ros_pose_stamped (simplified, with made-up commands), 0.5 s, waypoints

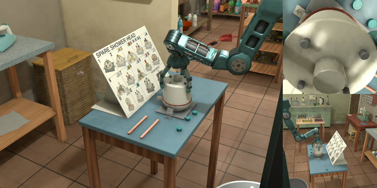R 373 -219 127, 0 0 -100, 55 83 0, 120, tips 0 -69 153, 59 34 153, -59 34 153. Base. Camera 725 985 766, -13 -87 -48, -99 17 -2
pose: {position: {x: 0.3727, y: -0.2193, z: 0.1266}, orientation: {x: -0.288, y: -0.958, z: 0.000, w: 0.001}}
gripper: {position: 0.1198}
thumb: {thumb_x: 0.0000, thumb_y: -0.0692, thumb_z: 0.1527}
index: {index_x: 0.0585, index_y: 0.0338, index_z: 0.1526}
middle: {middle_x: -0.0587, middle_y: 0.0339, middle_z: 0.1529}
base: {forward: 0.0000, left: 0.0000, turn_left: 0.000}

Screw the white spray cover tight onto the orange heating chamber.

pose: {position: {x: 0.3726, y: -0.2201, z: 0.1265}, orientation: {x: -0.046, y: -0.999, z: 0.000, w: 0.002}}
gripper: {position: 0.1046}
thumb: {thumb_x: 0.0000, thumb_y: -0.0508, thumb_z: 0.1535}
index: {index_x: 0.0330, index_y: 0.0197, index_z: 0.1523}
middle: {middle_x: -0.0324, middle_y: 0.0189, middle_z: 0.1525}
base: {forward: 0.0010, left: 0.0000, turn_left: 0.001}
